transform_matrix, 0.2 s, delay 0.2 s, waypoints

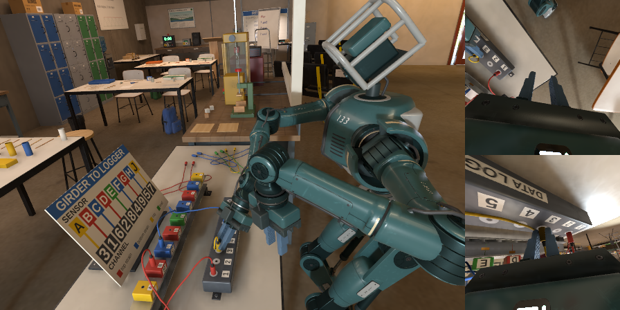R 488 240 62, 46 46 -76, -71 71 0, 13. L 323 405 224, -7 -6 -100, -64 77 0, 29. Base. Camera 334 893 672, 13 -90 -42, -99 -12 -6
right matrix: -0.538 -0.707 0.459 0.488 -0.541 0.707 0.456 0.240 -0.646 -0.003 -0.763 0.062; gripper: 0.013
left matrix: -0.766 -0.639 -0.070 0.323 -0.636 0.769 -0.062 0.405 0.094 -0.003 -0.996 0.224; gripper: 0.029
base: 0.000 0.000 0.000

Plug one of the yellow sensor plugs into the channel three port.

right matrix: -0.541 -0.706 0.456 0.488 -0.544 0.708 0.451 0.240 -0.642 -0.004 -0.767 0.063; gripper: 0.029
left matrix: -0.766 -0.639 -0.070 0.323 -0.636 0.770 -0.053 0.405 0.088 0.004 -0.996 0.225
